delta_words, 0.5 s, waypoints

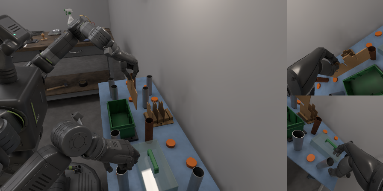R -74 488 312, 0 100 0, 91 0 42, 51, tips 15 13 124, 24 80 126, 6 80 125, -10 41 66, -22 39 59. L -61 384 698, 5 100 2, -96 5 -27, 0, tips 16 -41 123, 24 -52 125, 6 -52 125, -10 -43 56, -22 -42 50. Base. Camera 659, 0 57 82, 100 0 0

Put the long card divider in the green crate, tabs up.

R right 0 open 1t500499500m500500500r500500500l501500500 L left 70 down 54 near 20 tipaway 0 open 1t508452463i491530482m497525481r500500500l500500500 B500500500
